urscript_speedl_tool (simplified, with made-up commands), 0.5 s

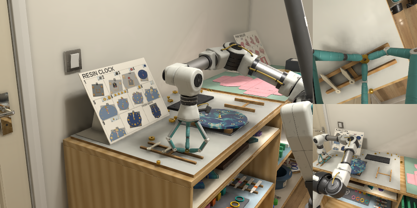R 111 583 1211, -1 100 0, -9 0 -100, 17, tips 0 -13 167, 14 7 167, -14 7 167. Base. Camera 1418, 0 30 95, 100 0 0

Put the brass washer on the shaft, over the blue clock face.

speedl(in_tool([0.040, -0.095, -0.120, 0.00, 0.00, 0.00]), a=5)
rq_move(253)
set_thumb([0.000, 0.000, 0.000])
set_index([0.000, 0.000, 0.000])
set_middle([0.000, 0.000, 0.000])
set_base([0.000, 0.000, 0.000])
